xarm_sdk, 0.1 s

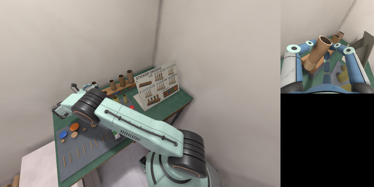R 626 174 188, 48 -87 -11, -88 -47 -10, 32, tips 0 -41 148, 13 7 146, -14 7 146. Base. Camera 34 168 700, 53 -35 -77, -56 -83 0
arm.set_servo_cartesian([625.5, 174.0, 187.6, -139.5, -81.4, -101.8])
arm.set_gripper_position(190)
arm.move_thumb(0.0, -41.5, 148.0)
arm.move_index(12.7, 7.0, 145.9)
arm.move_middle(-14.3, 6.6, 146.3)
base.move(0.0, 0.0, 0.0)

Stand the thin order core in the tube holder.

arm.set_servo_cartesian([646.2, 139.3, 169.7, -110.9, -88.7, -129.6])
arm.set_gripper_position(104)
arm.move_thumb(0.0, -32.9, 147.3)
arm.move_index(12.3, 1.9, 144.8)
arm.move_middle(-13.5, 1.7, 144.9)
